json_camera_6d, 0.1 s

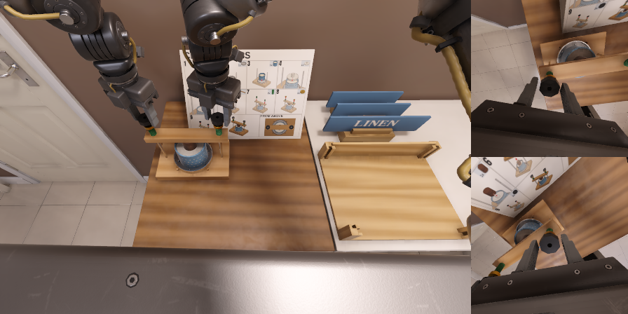R -48 -103 541, 0 52 85, 92 34 -21, 45. L -237 -102 540, 0 52 85, 93 32 -19, 45. Base. Camera 636, 0 -52 -85
{"right": {"position": [-0.048, -0.103, 0.541], "rotation": [0.403, -0.782, 0.476, 0.915, 0.345, -0.208], "gripper": 0.045}, "left": {"position": [-0.237, -0.102, 0.540], "rotation": [0.373, -0.792, 0.484, 0.928, 0.319, -0.192], "gripper": 0.045}, "base": [0.000, 0.000, 0.000]}

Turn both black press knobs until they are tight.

{"right": {"position": [-0.048, -0.104, 0.541], "rotation": [0.402, -0.782, 0.476, 0.916, 0.344, -0.208], "gripper": 0.025}, "left": {"position": [-0.238, -0.102, 0.540], "rotation": [0.372, -0.792, 0.484, 0.928, 0.319, -0.192], "gripper": 0.025}, "base": [0.000, 0.000, 0.000]}
